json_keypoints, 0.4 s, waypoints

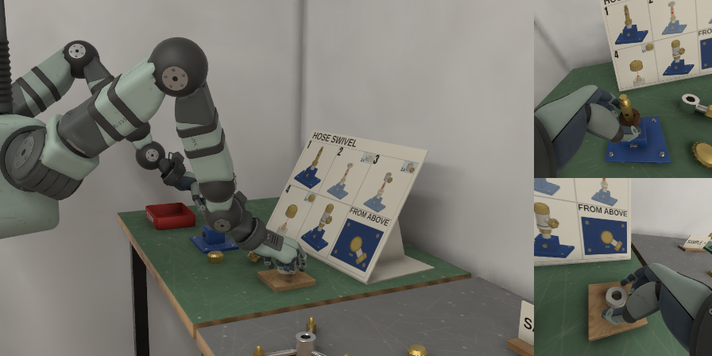R 474 -387 34, 49 34 -80, 57 -82 0, 34, tips 13 7 105, 13 70 105, 5 37 62, -8 34 55. L 507 -90 85, 7 -57 -82, -99 -13 0, 21, tips 12 -15 105, 12 -60 105, 5 -36 62, -9 -34 55. Base. Camera -289 -1190 442, 65 73 -20, 75 -66 1
{"right": {"points": [415.9, -427.8, 130.8, 459.0, -364.9, 34.3, 489.9, -408.9, 34.4], "thumb": [12.7, 7.1, 104.6], "index": [12.5, 70.1, 105.2], "middle": [4.8, 36.9, 61.8], "ring": [-8.5, 33.7, 55.2]}, "left": {"points": [498.0, -20.7, 183.1, 486.4, -92.2, 85.3, 526.6, -87.1, 85.2], "thumb": [12.2, -15.0, 104.8], "index": [12.2, -60.0, 105.5], "middle": [5.3, -36.4, 62.4], "ring": [-8.7, -33.9, 55.3]}, "base": [0.0, 0.0, 0.000]}

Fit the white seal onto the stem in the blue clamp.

{"right": {"points": [416.1, -427.7, 129.9, 462.4, -369.5, 33.4, 486.7, -404.2, 33.4], "thumb": [13.1, 12.4, 104.1], "index": [13.0, 62.9, 104.6], "middle": [5.8, 36.9, 62.2], "ring": [-8.5, 33.7, 55.0]}, "left": {"points": [497.3, -21.8, 183.4, 495.1, -92.0, 85.5, 517.6, -89.0, 85.4], "thumb": [14.4, -37.4, 99.0], "index": [15.3, -40.5, 99.3], "middle": [5.4, -36.5, 57.5], "ring": [-8.7, -33.9, 52.3]}}
